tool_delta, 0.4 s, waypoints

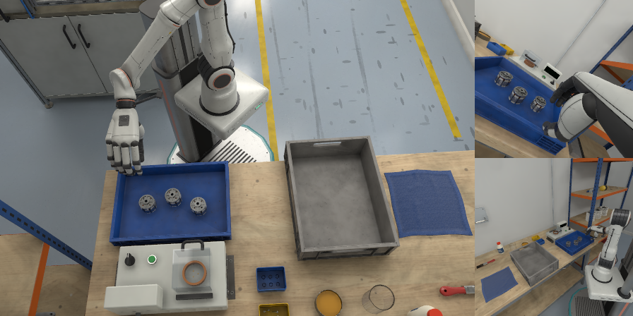R -380 1129 624, 2 90 -44, 4 -44 -90, 54, tips 21 29 176, 30 104 178, 6 104 177, -18 105 173, -39 108 155. Camera 1246, -3 87 49, 100 3 0

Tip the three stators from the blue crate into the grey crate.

R497490505501500500500t500500500m500500500r500500500l500500500
